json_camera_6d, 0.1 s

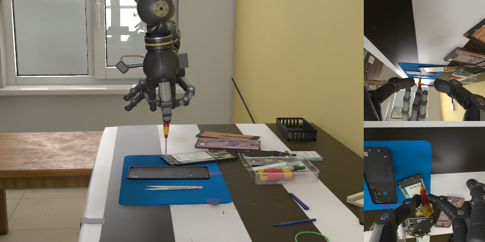R -35 -15 1179, 9 94 32, -13 -31 94, 6, tips 0 -12 144, 23 78 145, 0 11 146, -23 78 145. L -34 -38 1349, 3 85 -53, 100 -1 5, 29, tips 0 24 129, 23 -102 129, 0 -23 131, -23 -103 129. Base. Camera 1051, 0 -97 -22
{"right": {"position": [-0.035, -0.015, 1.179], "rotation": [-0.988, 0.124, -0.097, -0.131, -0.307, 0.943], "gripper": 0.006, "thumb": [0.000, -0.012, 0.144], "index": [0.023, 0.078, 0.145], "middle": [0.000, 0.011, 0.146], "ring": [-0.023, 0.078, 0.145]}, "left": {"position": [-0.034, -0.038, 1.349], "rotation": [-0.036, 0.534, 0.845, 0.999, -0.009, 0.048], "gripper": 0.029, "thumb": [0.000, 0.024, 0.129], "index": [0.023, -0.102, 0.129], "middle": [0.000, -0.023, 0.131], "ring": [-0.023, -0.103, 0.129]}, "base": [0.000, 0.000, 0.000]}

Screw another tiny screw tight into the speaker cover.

{"right": {"position": [-0.034, -0.016, 1.179], "rotation": [-0.800, 0.220, -0.558, -0.599, -0.265, 0.755], "gripper": 0.000, "thumb": [0.000, 0.006, 0.135], "index": [0.023, 0.078, 0.145], "middle": [0.000, -0.020, 0.128], "ring": [-0.023, 0.078, 0.145]}, "left": {"position": [-0.034, -0.038, 1.349], "rotation": [-0.036, 0.533, 0.846, 0.999, -0.009, 0.048], "gripper": 0.029, "thumb": [0.000, 0.024, 0.129], "index": [0.023, -0.102, 0.130], "middle": [0.000, -0.023, 0.131], "ring": [-0.023, -0.103, 0.129]}, "base": [0.000, 0.000, 0.000]}
